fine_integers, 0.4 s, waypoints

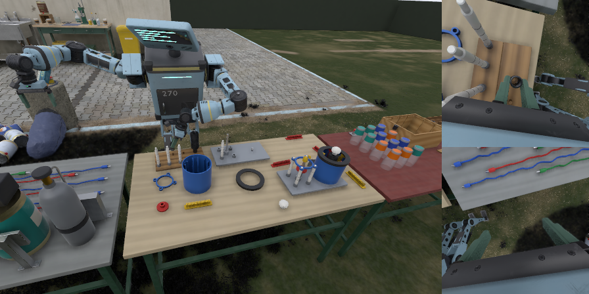R 223 -709 329, 0 0 -100, 0 -100 0, 110. L 360 -66 93, 0 -43 -90, -100 1 0, 23. Base. Camera 1403 -49 833, -78 21 -59, 23 97 4
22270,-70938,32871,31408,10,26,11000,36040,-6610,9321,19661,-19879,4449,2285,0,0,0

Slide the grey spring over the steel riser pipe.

22267,-70942,32872,31404,9,26,11000,36370,-4319,18847,20020,-19583,4484,1797,-4,-2,0
